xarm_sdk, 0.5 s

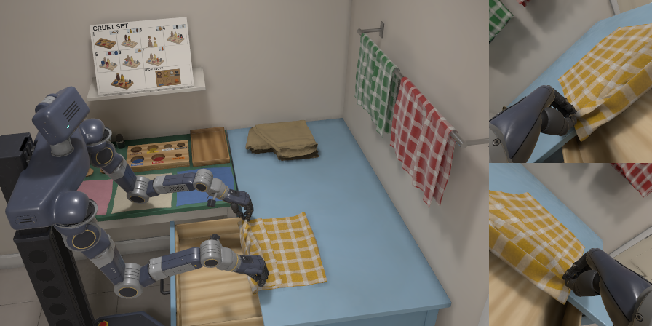R 598 -163 814, 20 3 -98, 97 14 20, 0, tips 14 45 124, 23 52 126, 1 51 126, -13 47 122, -28 49 109. L 597 156 814, 20 -2 -98, -97 13 -20, 0, tips 14 -42 123, 21 -54 126, 5 -50 127, -13 -47 122, -28 -49 109. Base. Camera 464 -1348 2117, 8 82 -57, 99 -12 -4
right.set_servo_cartesian([598.1, -163.4, 813.8, 168.2, -0.2, 98.5])
right.set_gripper_position(0)
right.move_thumb(13.7, 44.7, 123.5)
right.move_index(22.6, 51.8, 126.2)
right.move_middle(1.2, 51.0, 125.8)
right.move_ring(-12.6, 47.4, 121.8)
right.move_little(-27.8, 48.8, 109.3)
left.set_servo_cartesian([596.8, 156.4, 813.7, -168.3, 0.1, -97.4])
left.set_gripper_position(0)
left.move_thumb(13.9, -42.1, 123.4)
left.move_index(21.2, -54.3, 126.4)
left.move_middle(4.9, -49.6, 126.8)
left.move_ring(-13.0, -47.2, 122.0)
left.move_little(-27.6, -48.9, 109.0)
base.move(0.0, 0.0, 0.0)

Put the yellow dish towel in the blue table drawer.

right.set_servo_cartesian([612.4, -163.1, 817.8, 170.0, -0.1, 98.3])
right.move_thumb(20.6, 78.6, 103.3)
right.move_index(17.9, 27.1, 114.5)
right.move_middle(4.9, 39.7, 119.9)
right.move_ring(-12.6, 48.1, 121.8)
right.move_little(-27.8, 49.6, 109.2)
left.set_servo_cartesian([611.4, 156.5, 817.9, -170.0, -0.2, -97.3])
left.move_thumb(19.8, -75.8, 104.5)
left.move_index(19.3, -31.0, 114.9)
left.move_middle(4.9, -37.6, 119.5)
left.move_ring(-13.0, -47.6, 122.0)
left.move_little(-27.2, -48.8, 108.7)
